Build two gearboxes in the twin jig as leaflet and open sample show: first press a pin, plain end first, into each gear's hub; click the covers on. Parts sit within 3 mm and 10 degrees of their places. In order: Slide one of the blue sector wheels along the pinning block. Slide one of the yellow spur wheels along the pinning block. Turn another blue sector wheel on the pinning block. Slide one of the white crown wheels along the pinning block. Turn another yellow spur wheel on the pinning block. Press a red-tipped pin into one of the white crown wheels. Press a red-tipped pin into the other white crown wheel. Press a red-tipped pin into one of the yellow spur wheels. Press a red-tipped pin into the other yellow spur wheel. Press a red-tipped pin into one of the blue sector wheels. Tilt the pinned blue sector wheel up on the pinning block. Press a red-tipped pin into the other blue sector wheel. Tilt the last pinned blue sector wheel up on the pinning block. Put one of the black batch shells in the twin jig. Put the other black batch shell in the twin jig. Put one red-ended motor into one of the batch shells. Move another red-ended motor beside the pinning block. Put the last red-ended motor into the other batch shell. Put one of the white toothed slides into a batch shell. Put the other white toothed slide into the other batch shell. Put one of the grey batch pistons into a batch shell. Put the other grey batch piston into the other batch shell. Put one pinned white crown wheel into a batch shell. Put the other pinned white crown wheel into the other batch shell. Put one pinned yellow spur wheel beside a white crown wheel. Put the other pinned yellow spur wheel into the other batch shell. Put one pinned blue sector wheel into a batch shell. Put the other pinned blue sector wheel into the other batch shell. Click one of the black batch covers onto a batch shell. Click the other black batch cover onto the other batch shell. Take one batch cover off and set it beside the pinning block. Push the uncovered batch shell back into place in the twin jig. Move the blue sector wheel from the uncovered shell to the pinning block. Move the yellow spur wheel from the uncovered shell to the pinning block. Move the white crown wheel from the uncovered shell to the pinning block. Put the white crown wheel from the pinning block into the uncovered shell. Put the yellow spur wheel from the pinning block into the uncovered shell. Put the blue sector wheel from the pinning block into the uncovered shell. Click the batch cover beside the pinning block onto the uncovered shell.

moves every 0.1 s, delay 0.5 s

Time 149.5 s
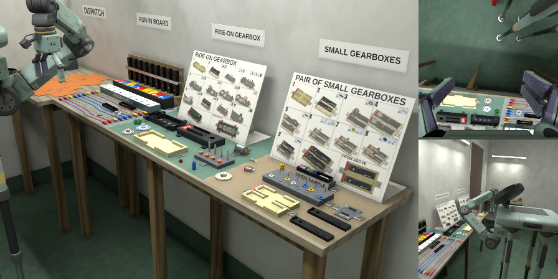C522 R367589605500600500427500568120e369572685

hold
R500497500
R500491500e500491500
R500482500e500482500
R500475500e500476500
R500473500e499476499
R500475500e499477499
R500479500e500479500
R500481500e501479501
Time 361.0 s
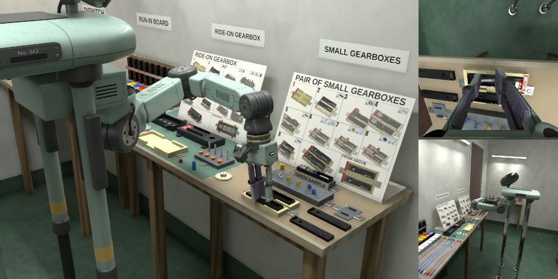C522 R535647513510599488435516574027e478590595

hold
R500500500500500500510
R500500500500500500505
hold
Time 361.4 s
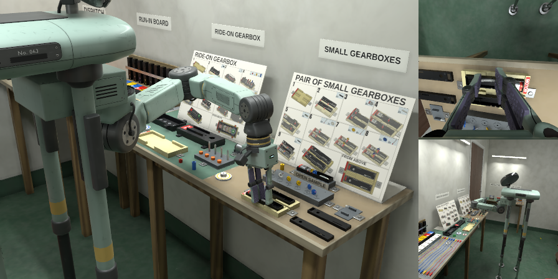C522 R535649513510599488435516574027e478591596

hold
R500498500
R500494500
R500490500
R500487500
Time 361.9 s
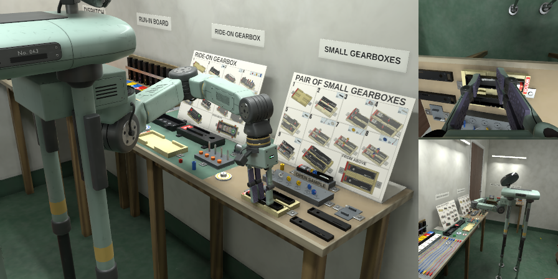C522 R535649513510599488435516574033e478591596

R500486500
R500489500
R500494500
hold
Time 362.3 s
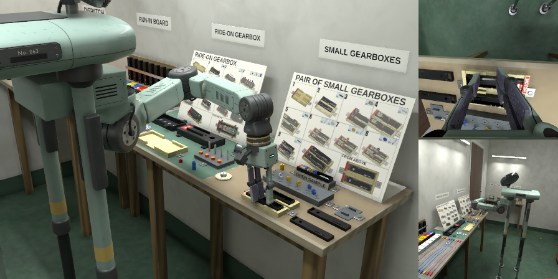C522 R535647513510599488435516574032e478590595

R500499500
hold
hold
R506493500499488502504
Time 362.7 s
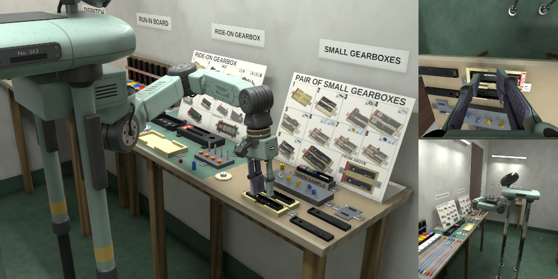C522 R535642513511599488435516574032e478587595

R513486500499475504500
R519486500498468505500
R522491499498466504500
R524495500498466504500
R525497500498467504500e515493488
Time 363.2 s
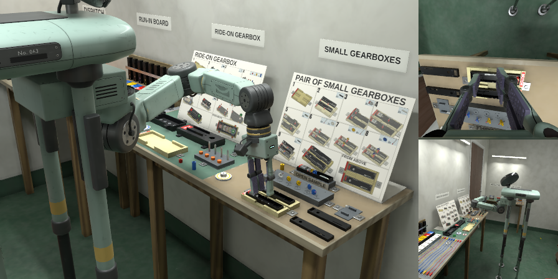C522 R535642513510599488434516573033e479586595

R524499500498468504500e515496488
R525500500499467504500
R525500499499467503500
R525500499499466503500
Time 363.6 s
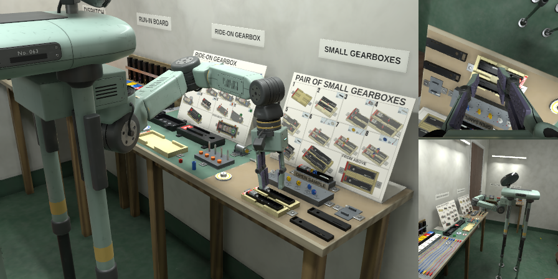C522 R544637513509599490407512535036e484580590

R525500500499466503500
R525500500499467503500
R525500500499467503500
R524500499499467503500
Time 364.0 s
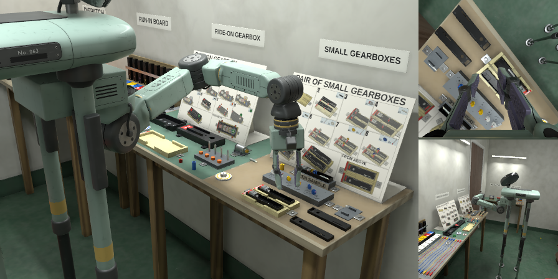C522 R554636513507599492401506489036e490578585

R525500499499466502500
R525500499500466502500
R526500500500466502500
R525500500500467502500
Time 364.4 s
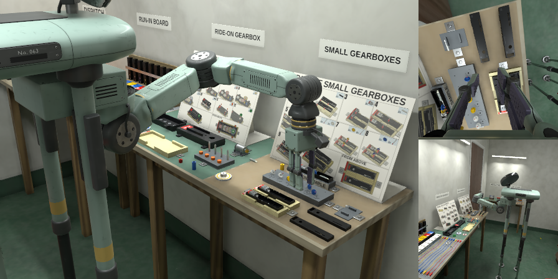C522 R565636513506600493418501443036e496575578

R524500500500467502500
R524500500500467502500
R525500500500467502500
R525501500500467502500
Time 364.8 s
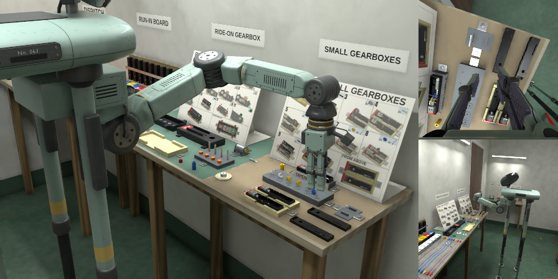C522 R575636513504600495455497411036e502574571

R524502499501467501500
R523503499501467501500
R517509500501472501500
R510514500500478501500
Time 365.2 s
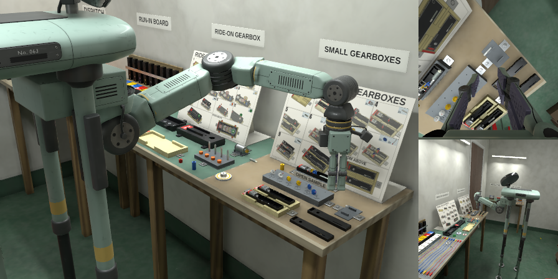C522 R586636513503600496502496400036e508574562

R504511500500488500500
hold
R500499500501499499500
hold
